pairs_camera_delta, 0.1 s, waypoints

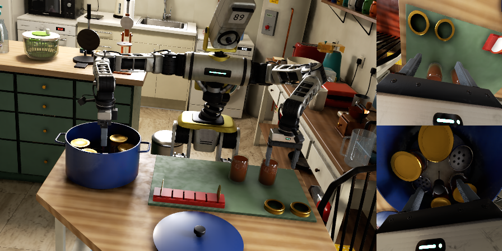R -311 44 1521, -10 92 39, -15 -40 90, 82. L 329 136 1466, -12 93 36, -99 -11 -4, 83. Base. Camera 817, 12 -91 -39

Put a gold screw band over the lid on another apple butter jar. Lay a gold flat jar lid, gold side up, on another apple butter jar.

R: position x=+19 y=-31 z=-17 rotation rx=+0.5 ry=+0.5 rz=-0.7 | L: position x=-6 y=+46 z=-26 rotation rx=+2.0 ry=+0.5 rz=-0.1
